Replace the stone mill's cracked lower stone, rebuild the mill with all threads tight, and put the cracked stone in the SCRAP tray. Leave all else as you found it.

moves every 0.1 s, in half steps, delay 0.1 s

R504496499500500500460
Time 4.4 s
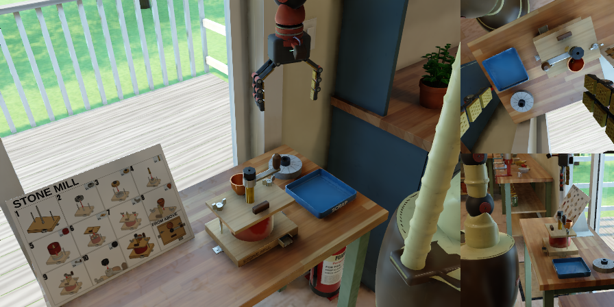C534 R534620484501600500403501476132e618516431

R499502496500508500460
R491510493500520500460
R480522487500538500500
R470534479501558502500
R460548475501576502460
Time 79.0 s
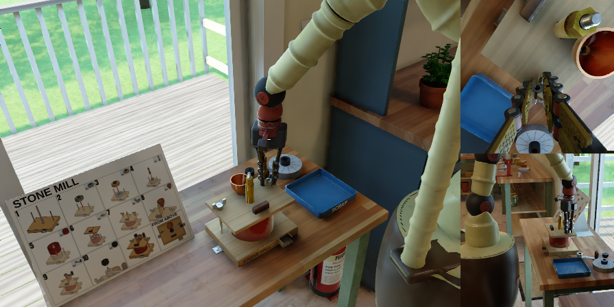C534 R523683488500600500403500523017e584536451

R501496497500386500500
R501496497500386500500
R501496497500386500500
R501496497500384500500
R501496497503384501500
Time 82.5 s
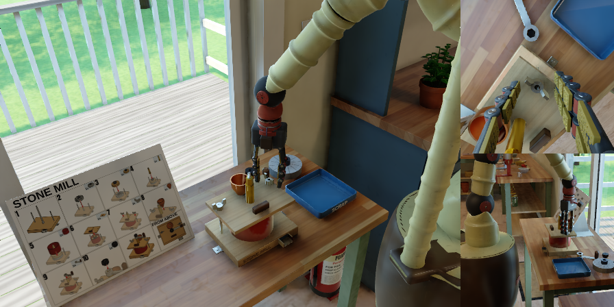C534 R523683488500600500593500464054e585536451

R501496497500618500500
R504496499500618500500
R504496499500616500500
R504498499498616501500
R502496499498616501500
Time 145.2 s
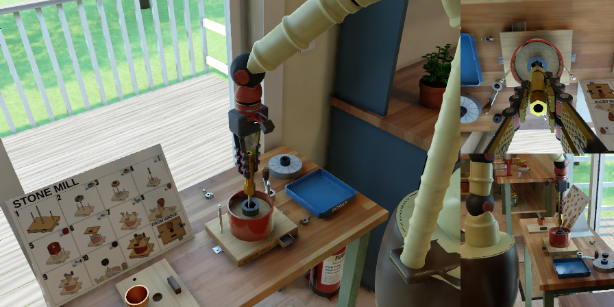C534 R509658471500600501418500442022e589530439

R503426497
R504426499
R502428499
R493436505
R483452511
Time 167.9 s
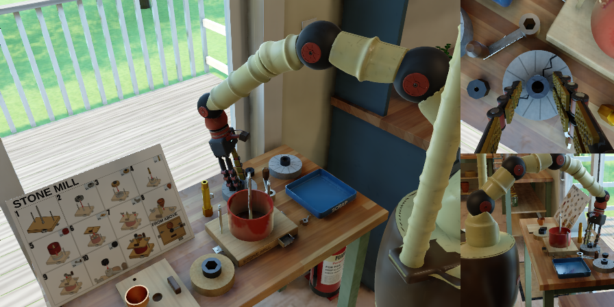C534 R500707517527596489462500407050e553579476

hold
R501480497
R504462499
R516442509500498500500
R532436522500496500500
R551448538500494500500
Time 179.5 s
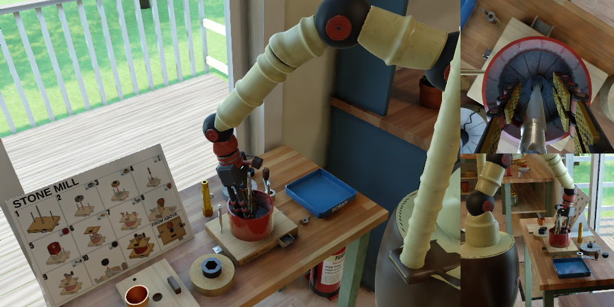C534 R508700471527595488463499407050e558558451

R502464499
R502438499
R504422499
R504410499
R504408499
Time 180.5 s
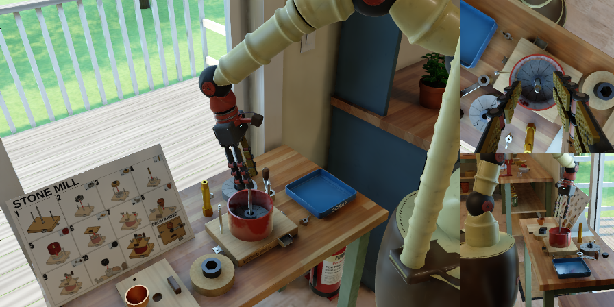C534 R508667471527596489463499407050e571541446

R484440470505510502500
R472468451507518506500
R462496436510524509500
R460524430511526511500
R459546428511526511500
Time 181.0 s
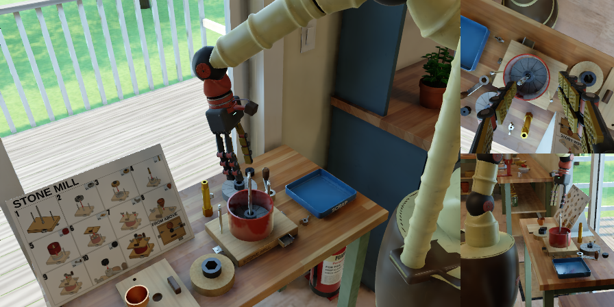C534 R502654462521597491451503413069e575535439

R460572430509528512500
R460590430508528514500
R458598431508526514500
R460600430506526515500
R463596433506526515500
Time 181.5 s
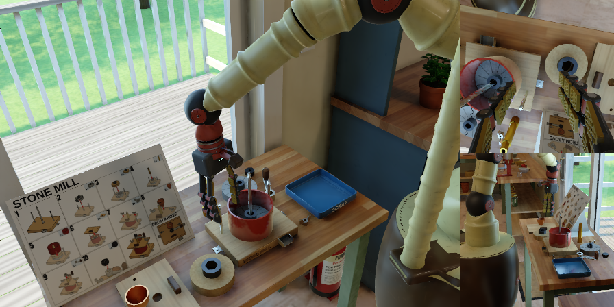C534 R491671445511599496433505426068e567542432

R468592441505522513500
R476580456503516512500
R484566470501512508500
R492546486
R500530494
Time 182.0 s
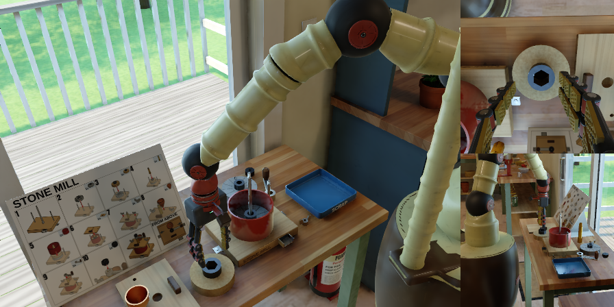C534 R482695431502600500419501441068e557553425

R501514497
hold
R502496499501500502500
R504496499
hold
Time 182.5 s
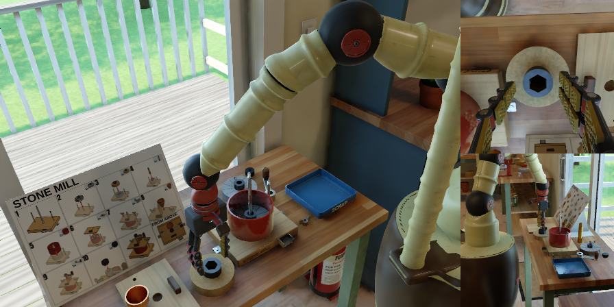C534 R482701429500600500418500442068e555556425

R502500499
R500510500
R500520500
R502524499500502500500
R504520499
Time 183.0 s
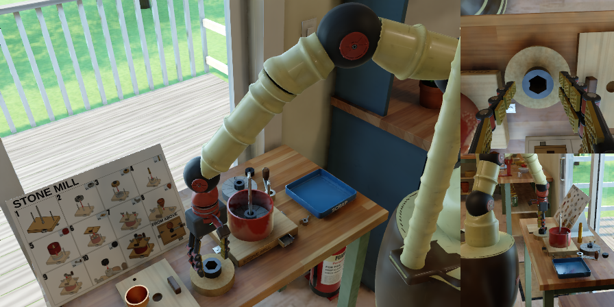C534 R481703430500600500418500442068e554558425

R504510499
hold
hold
R502498499
R501498497501500502472
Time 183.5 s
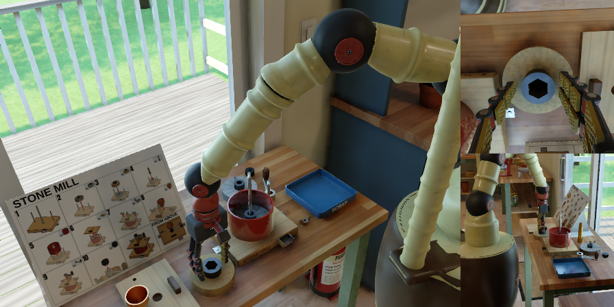C534 R481707430500600500418500443068e552559425

R501498497
hold
hold
hold
R502496499
hold
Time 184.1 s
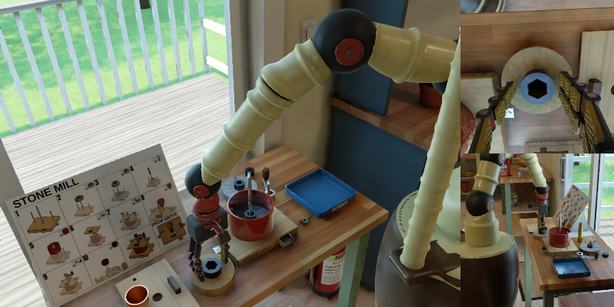C534 R481707429500600500418500443068e553559425

hold
hold
hold
hold
hold
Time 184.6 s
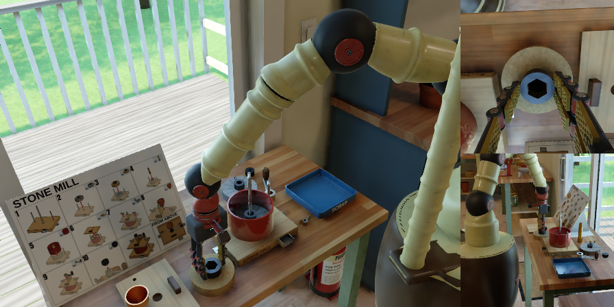C534 R481707429500600500418500443051e552559425

hold
hold
hold
R502488499
R504474499
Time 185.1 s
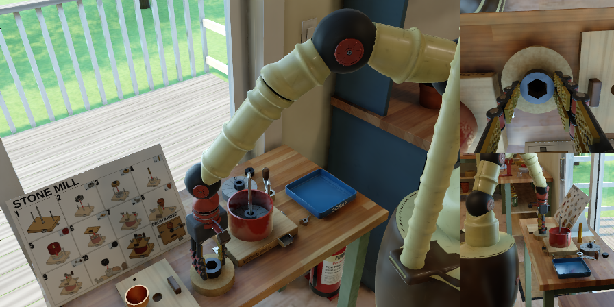C534 R481707429500600500418500443050e552559425

R506446504
R508418510
R515388522
R525376535500500500500
R528372545
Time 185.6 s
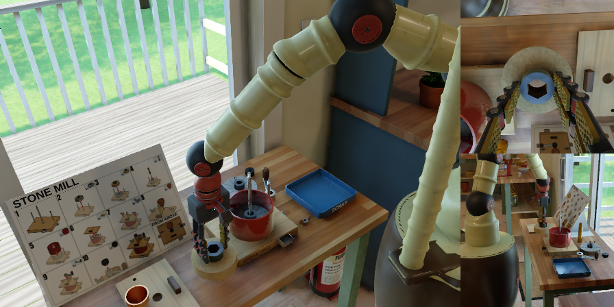C534 R484690433499600500418500443050e560550426

R534378547
R532378550
R532376550
R534378549
R535382551
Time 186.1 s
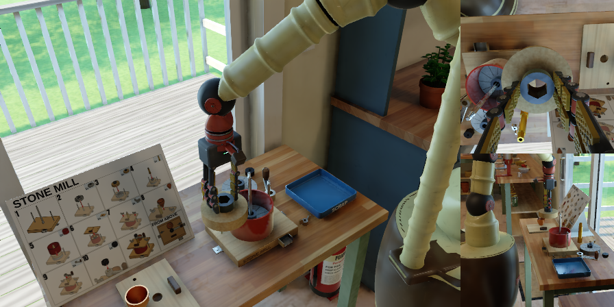C534 R492663444500600500418500443050e578534430

R540402557
R543426567
R547456570
R547476570
R542498559
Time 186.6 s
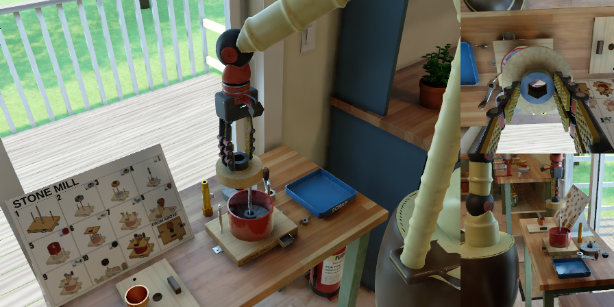C534 R503643462500600499418499443050e592526433

R534510547
R519518527
R511516511
R504506500
hold
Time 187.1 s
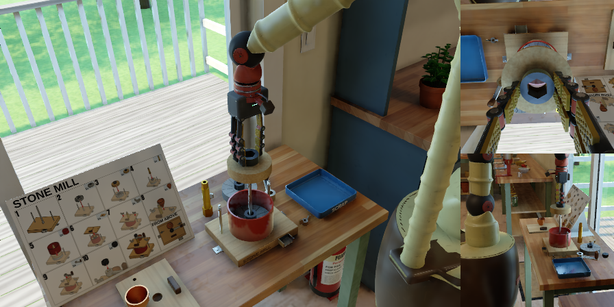C534 R509648471500600500418500443050e594526437

hold
hold
R502494499
R499500498499500503500
R501514497
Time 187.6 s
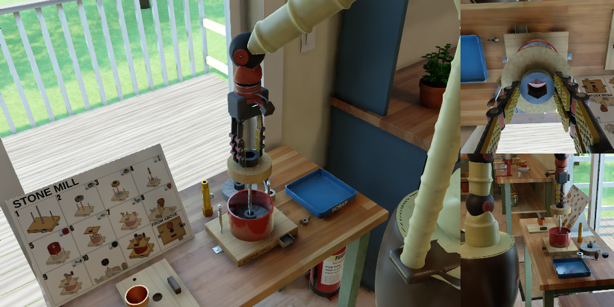C534 R509649471500600500418500443050e594526437

R504530499
R504546499
R502556499
R504560499
R504560499
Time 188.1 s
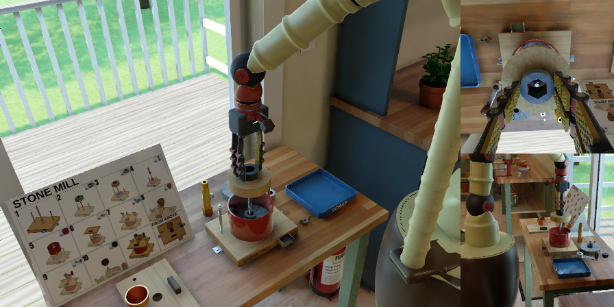C534 R508662471499600499418499443050e589530439

R504554499
R504548499
R504534499
R504522499
R503512497
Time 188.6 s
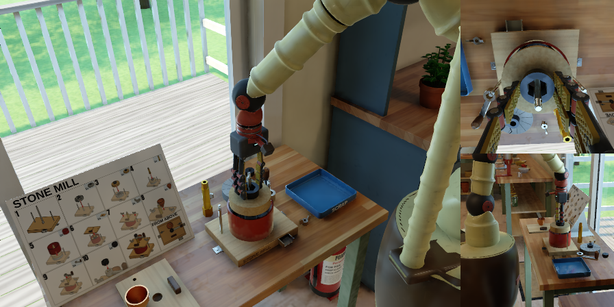C534 R509677471499600499418499443050e582536442

R503512497
R504520499
R502526499
R502534499
R502532499
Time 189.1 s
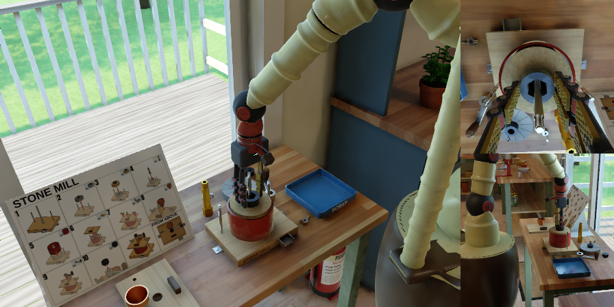C534 R509685471499600499418499443050e578539443

R504526499
R504514499
R504504499
R504508499500500500517
hold
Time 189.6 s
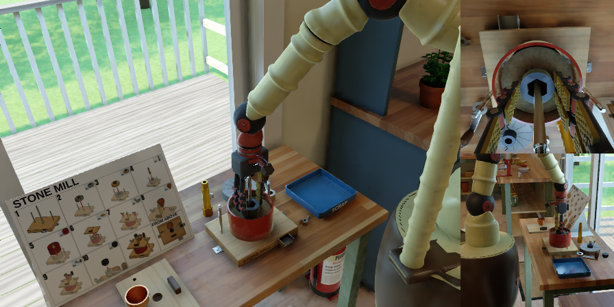C534 R509692471499600499418499443050e574543445

hold
hold
hold
hold
hold
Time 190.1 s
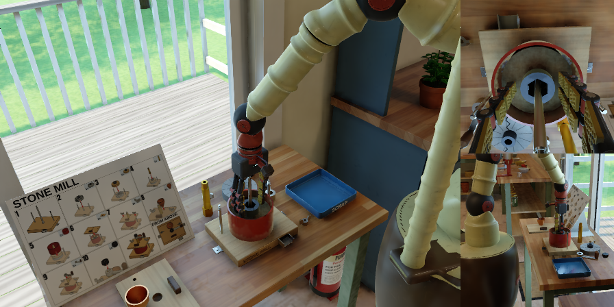C534 R509693471499600499418499443068e574544445

hold
R503480497
R503462497
R502434499
R504418499
R502404499
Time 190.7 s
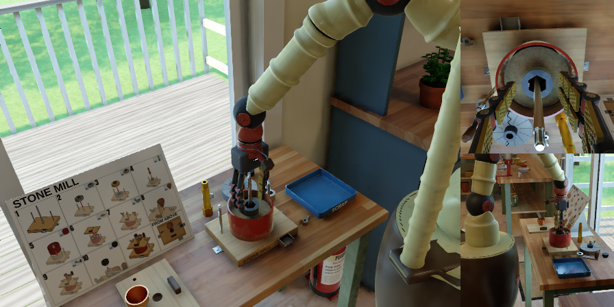C534 R509686471499600499418499443068e577540444

R502402499
R502402499
R498408501499500498474
R483430511
R462460524
